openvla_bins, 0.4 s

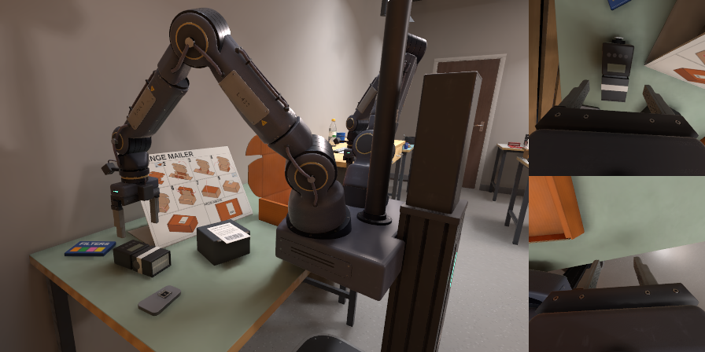R 374 2 1197, -2 97 23, 65 -16 74, 58. L -329 129 736, -2 97 23, 43 -19 88, 95. Base. Camera 415, 2 -97 -23

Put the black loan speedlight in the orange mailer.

128 128 128 128 128 128 135 127 152 132 128 128 128 221 128 128 128
